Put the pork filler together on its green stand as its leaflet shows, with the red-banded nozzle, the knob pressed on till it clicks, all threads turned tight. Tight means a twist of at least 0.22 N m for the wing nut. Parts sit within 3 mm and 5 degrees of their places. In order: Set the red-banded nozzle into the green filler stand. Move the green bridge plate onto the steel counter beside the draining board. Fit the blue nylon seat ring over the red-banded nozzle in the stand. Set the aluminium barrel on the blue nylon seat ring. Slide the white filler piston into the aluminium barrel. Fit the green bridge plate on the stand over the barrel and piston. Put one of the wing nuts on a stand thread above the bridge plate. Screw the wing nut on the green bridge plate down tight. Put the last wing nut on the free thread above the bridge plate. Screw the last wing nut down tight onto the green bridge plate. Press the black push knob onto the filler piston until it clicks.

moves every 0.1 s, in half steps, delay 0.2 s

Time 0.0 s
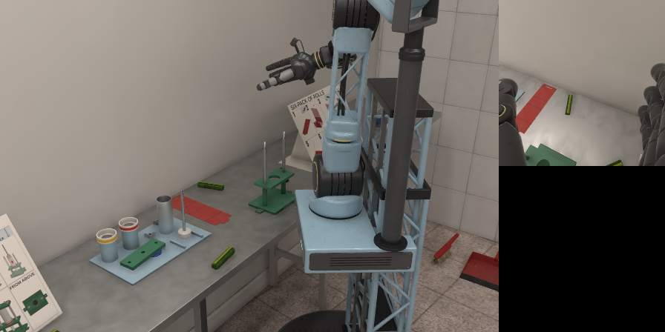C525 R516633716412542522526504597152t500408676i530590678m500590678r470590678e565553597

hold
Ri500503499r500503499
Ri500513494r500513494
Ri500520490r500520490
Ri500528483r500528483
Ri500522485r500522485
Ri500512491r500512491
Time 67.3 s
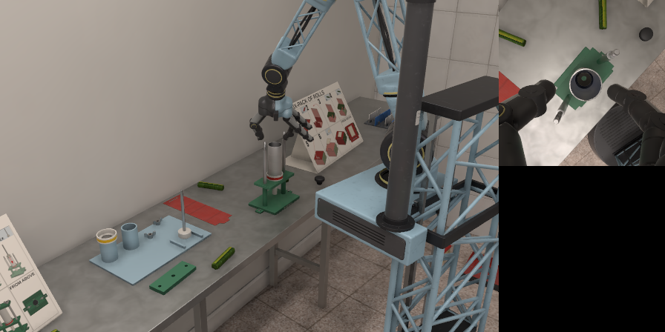C525 R518670683499593538600500502064t500455676i530623659m500542678r470623659e569521598

R412476417498458502500
R409498415497452504500
R409516413497448504500i500503497
R409526413500446500500r500503497
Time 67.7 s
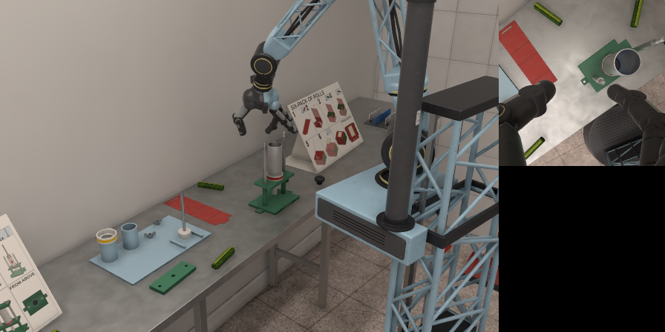C525 R501661667489593535596501528064t500455676i530623659m500542678r470623659e578518592

R409530415502446498500
R409532413505448497500
R411534413507450495500
R409536413507454495500
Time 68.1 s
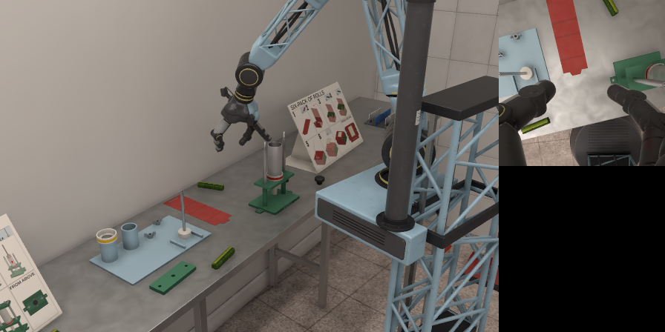C525 R481667649477593529578500562064t500455676i530622659m500542678r470623659e572519592

R409538413507458497500
R415542424504466499500
R425550436502474500500
R439554459502484500500
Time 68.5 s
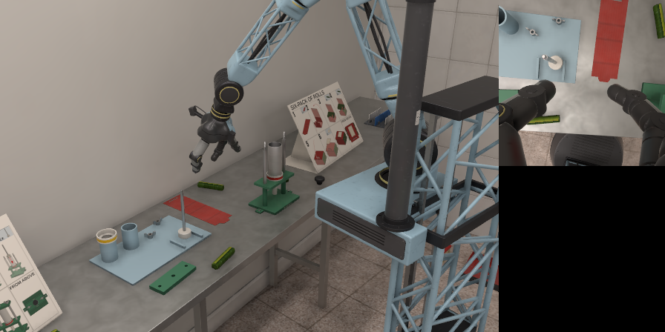C525 R462674631472593526554493584064t500455676i530622659m500542678r470622659e558524590

R461548482500492500500
R478532496500496502500
R493514503
hold
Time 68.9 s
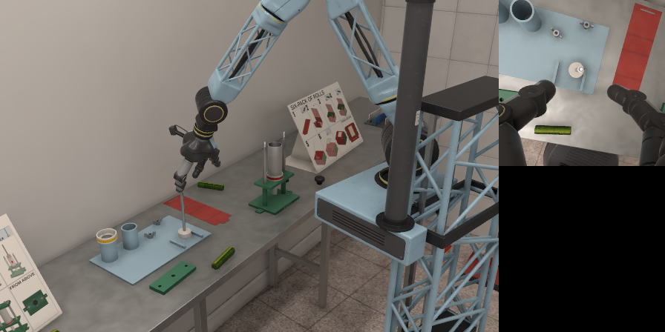C525 R450685623471593524544491589064t500455676i530622659m500542678r470622659e543530589

hold
hold
R495514507t500502500i500502498m500498500r500502498
R487528512t500505500m500495500
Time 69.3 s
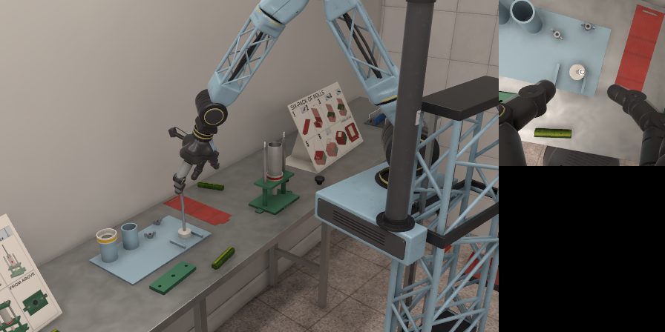C525 R450686624470592524544492589064t500455676i530622659m500542678r470622659e542531588

R485534513498502500500t500509500m500491500
R488532510t500511500i500503497m500489500r500503497
R490530508t500512500m500488500
R488532508t500502500m500497500
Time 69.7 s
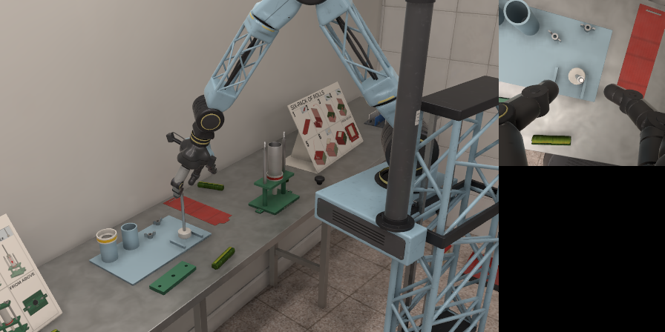C525 R448690625470593523544492589056t500459676i530621660m500538678r470621660e537534589

R488532508t500506499i500502498m500491498r500502498e473520505
R493528507t500502500i500504496m500498500r500504496e476518506
R497516505t500501500i500504496m500499500r500504496
Rt500506499i500503498m500493498r500503498
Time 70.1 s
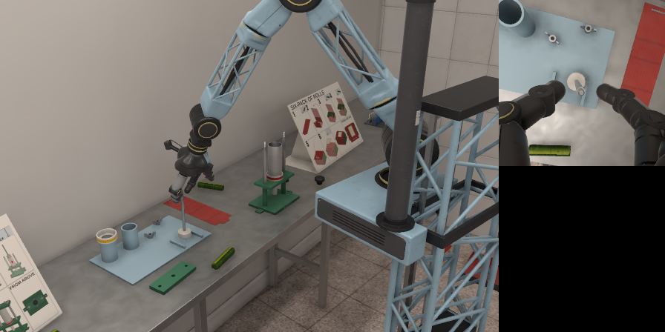C525 R445698627470593523545492589035t500468676i530620661m500527677r470620661e531539590

Rt500501500i500504496m500499500r500504496
Rt500501500i500504496m500499500
Rt500505499i500499500m500493499r500499500
R500500498t500502501i500502499m500499501r500502499
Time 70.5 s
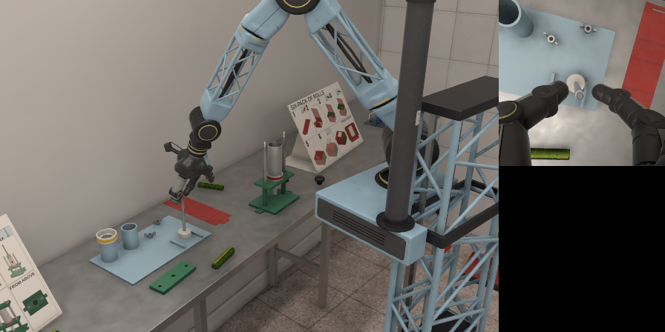C525 R445699628470592523545492589029t500471675i530622659m500523677r470622659e529540591

R498500498t500504501m500497501
Rt500503501m500498501
Rt500505500m500496500
Rt500506500m500495500
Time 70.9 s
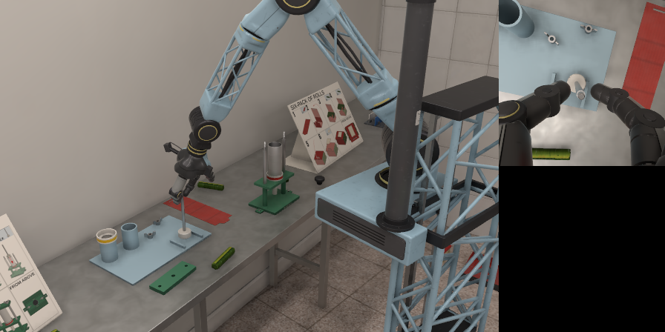C525 R444699628470592523545492589023t500474676i530625657m500521678r470625657e529540591

Rt500505500m500495500
Rt500505500m500495500
Rt500505500m500495500
Rt500505500m500495500
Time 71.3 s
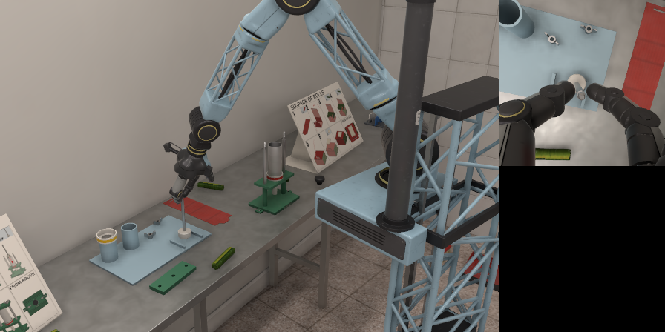C525 R444699628470592523545492589012t500480676i530625657m500515678r470625657e529540591

Rt500501500m500495500
Rt500508497i500497502m500488495r500497502
Rt500516492i500493506m500476487r500493506
Rt500524488i500493506m500467480r500493506
Ri500492506r500492506
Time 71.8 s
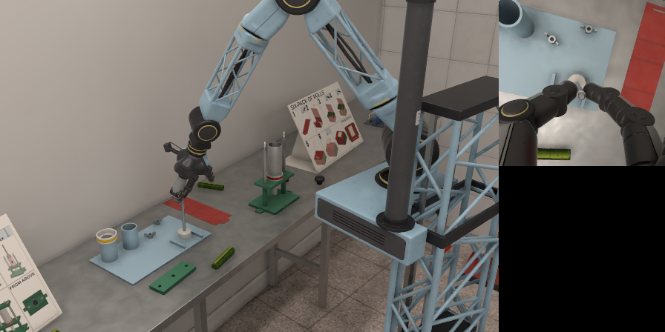C525 R444699628470592523545492589005t500483676i530623658m500511678r470623658e529540591

Rt500523489i500492506m500467481r500492506
Rt500521491i500492506m500470484r500492506
R502494500t500515494i500492505m500478489r500492505
R504474501t500510496i500492505m500485493r500492505
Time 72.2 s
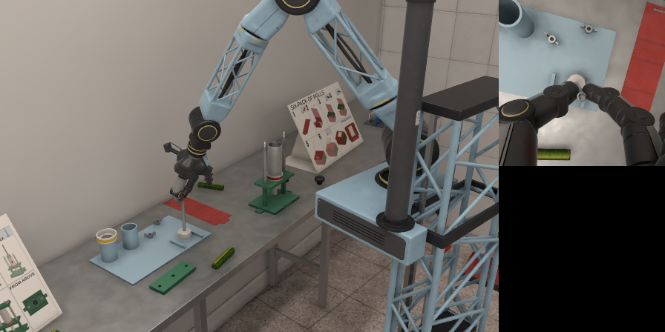C525 R444699628470592523545492589002t500485675i530613666m500510677r470613666e529540591

R509450506i500492505r500492505
R525426517500504500500i500492505r500492505
R543412531500510500500t500512495i500492504m500482492r500493504
R563408543498516502500t500514494i500496502m500479490r500496502
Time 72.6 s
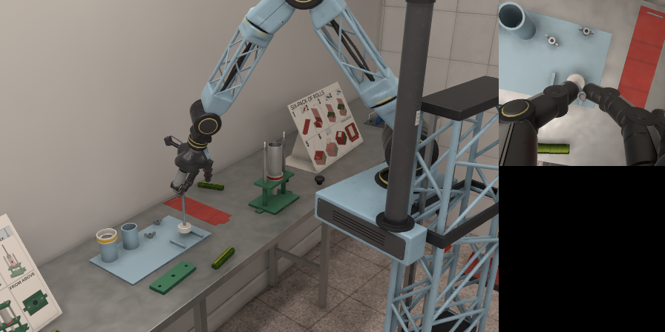C525 R446692628470592523545492589004t500484676i530604672m500511678r470604672e533537592

R575412554498522502500t500516493i500497501m500476488
R580416559496526501500t500518491i500497501m500472485r500498500
R580418557494528501500t500521490m500469483
R582418559494532501500t500523489m500467481r500498501
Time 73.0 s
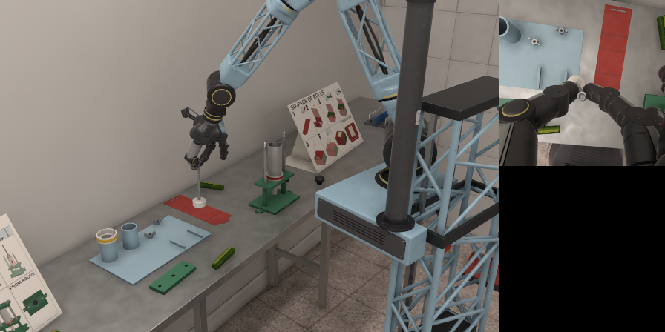C525 R460674638472592526557494582003t500484675i530597675m500511678r470598675e552527593

R582418559494534501500t500522489i500499500r500498501
R582418559496536501500
R582416561496536499500
R580416559498538498500
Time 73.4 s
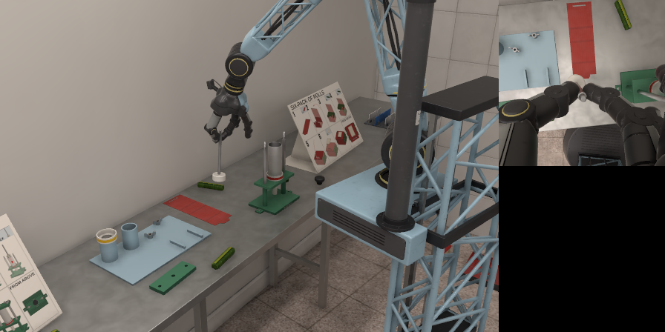C525 R477656650476593528574499567002t500485675i530594676m500511677r470596676e573519592

R580418559501538496500
R580420559503540495500
R584426561504540493500
R587444566504538493500
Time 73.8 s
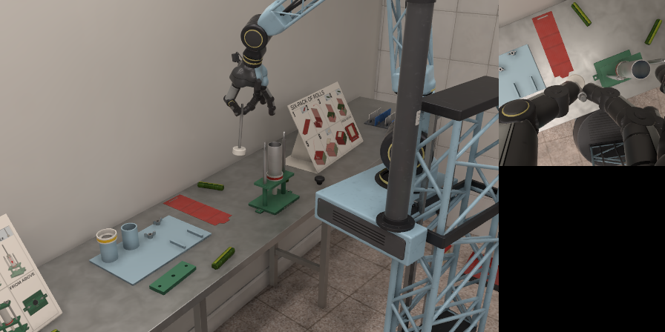C525 R495639662485593533590499544002t500485675i530594676m500511677r470595676e590516587

R588468569504536491500
R582506561504530493500
R567536552503524495500
R544548533503514496500
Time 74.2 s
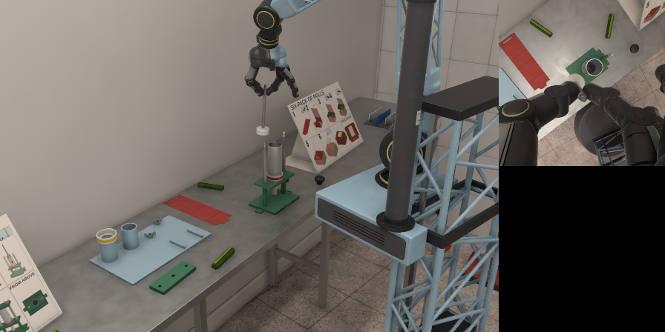C525 R514629675498593537598494519002t500485675i530594676m500511677r470595676e598515585

R523542519
R509524506502502498500
R504508503
hold
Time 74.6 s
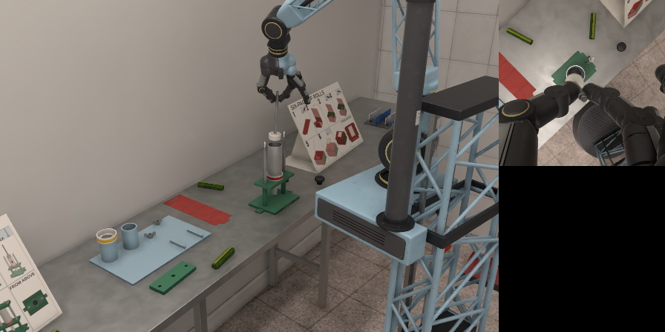C525 R522638681503592538599493511002t500485675i530594676m500511677r470595676e595515587

hold
hold
hold
R500500502
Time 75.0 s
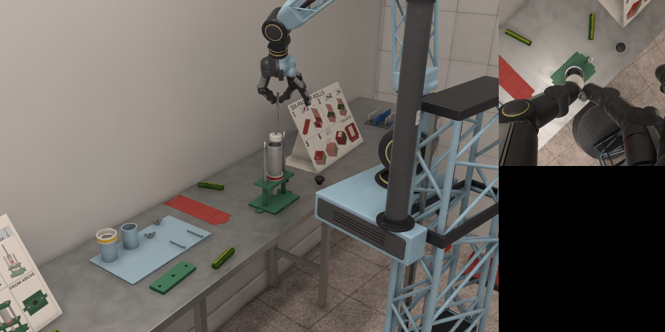C525 R522638681503592538599492510002t500485675i530594676m500511677r470595676e595516588

R499502506
R498504510
R498504510
R498504510
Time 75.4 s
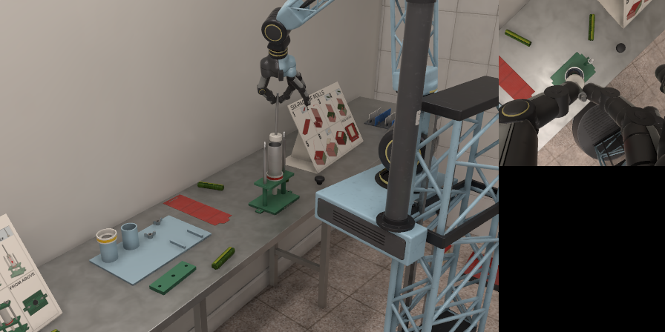C525 R522639682503592539599492510002t500485675i530594676m500511677r470595676e594516588

R498502510t500521490m500466480
R498502510
R498504508
R499506504
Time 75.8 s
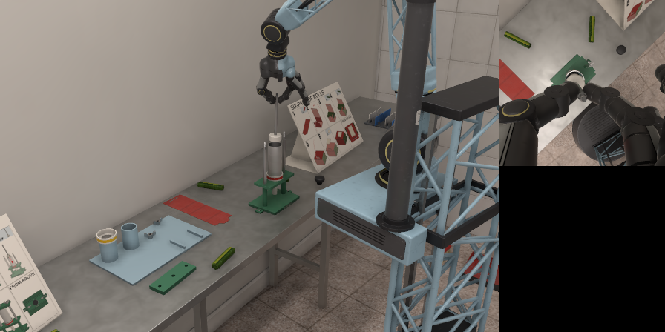C525 R522640685503592538599492510002t500485675i530594676m500511677r470595676e592516589

R500508500
R500510498
R500512500
R500512500
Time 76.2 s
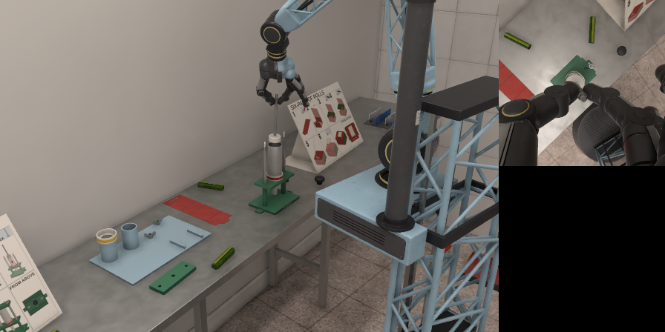C525 R521641685503592539599492510002t500485675i530594676m500511677r470595676e591516590

R500510500
R500508500
R500510500
R500510500
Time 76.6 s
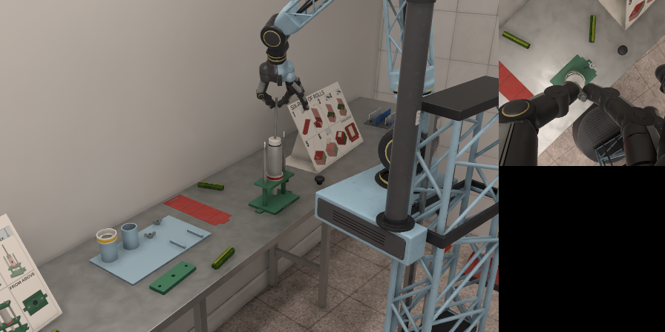C525 R521644685503592539599492510002t500485675i530594676m500511677r470595676e589516591

R500508500
R500504500
R500502500
hold
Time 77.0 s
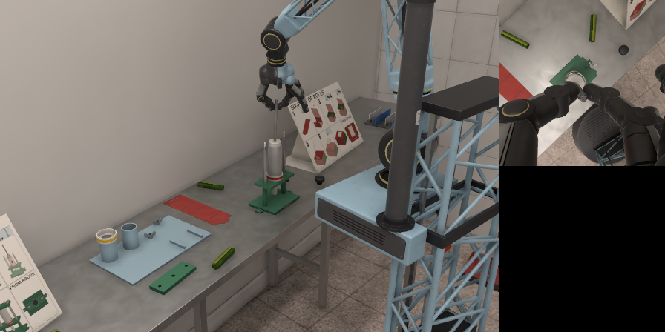C525 R521646685503592539599492510002t500485675i530594676m500511677r470595676e588516592

hold
R500522500498500500500
R498546500
R496562501498500498500
R496564501
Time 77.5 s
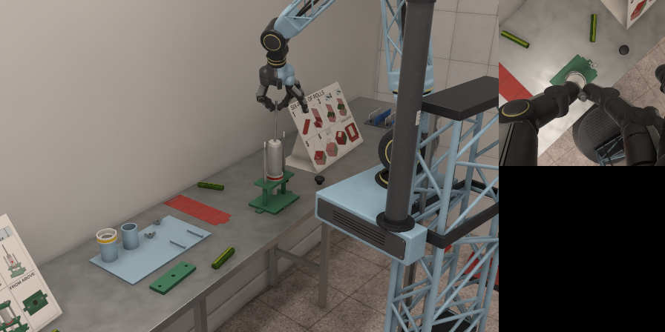C525 R521647685503592538599492510002t500485675i530594676m500511677r470595676e587517592

R498566500498500498500
R500566500
R498558500
R498546500500500500500
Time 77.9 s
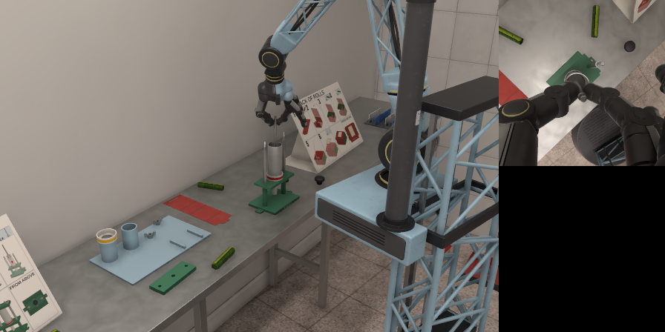C525 R521661686505593537599490510002t500485675i530594676m500511677r470595676e577519598

R500526500
hold
hold
hold
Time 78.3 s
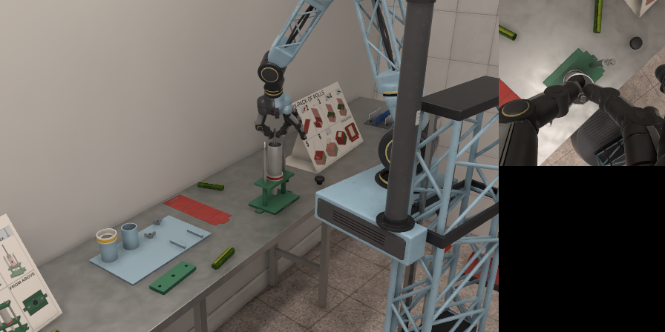C525 R520672686506593537599490510002t500485675i530594676m500511677r470595676e569522602

R500500500
R500504500
R500508500
R500510500
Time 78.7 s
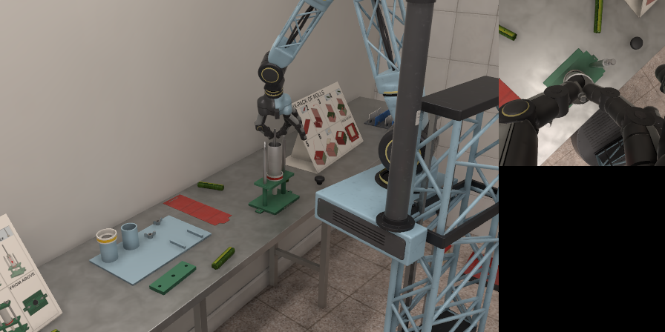C525 R520672686506593537599490510002t500485675i530594676m500511677r470595676e569522602

R500508500
R500508500
R500508500
R500506500
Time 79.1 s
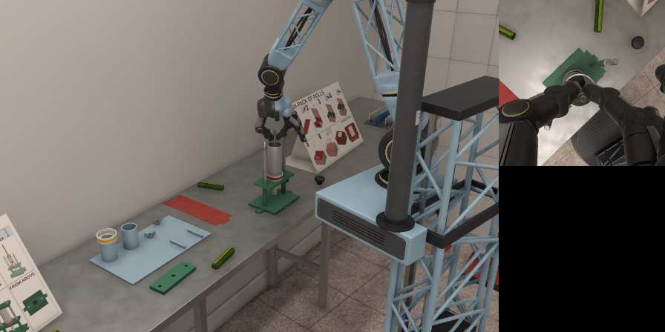C525 R520674686506593537599490510002t500485675i530594676m500511677r470595676e568522603

R502498500
hold
R500500500
hold
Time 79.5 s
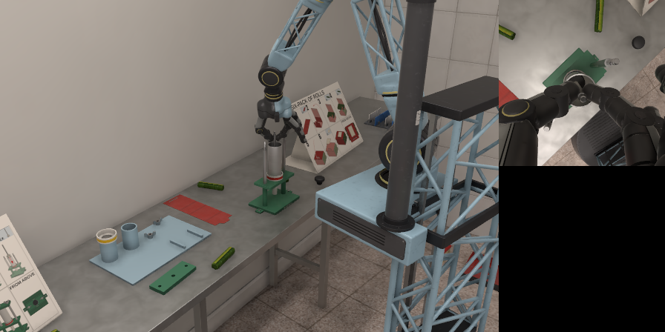C525 R520674686506593537599490510002t500485675i530594676m500511677r470595676e567522603

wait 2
R500502500t500513494m500478489
Rt500502499m500496498
Rt500499500m500501500
R502500500
Rt500499500
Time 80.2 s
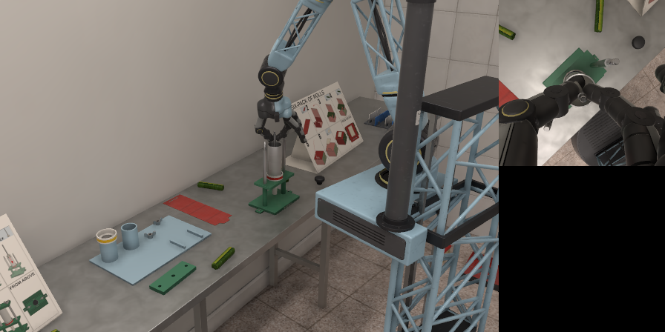C525 R520674686506593537599490510004t500484675i530594676m500512678r470595676e567522603

Rt500499500m500500499
Rt500496500m500503500
Rt500491500i500513493m500510500r500513493
Rt500487500i500520489m500513500r500517491
Rt500491500m500510500r500517490
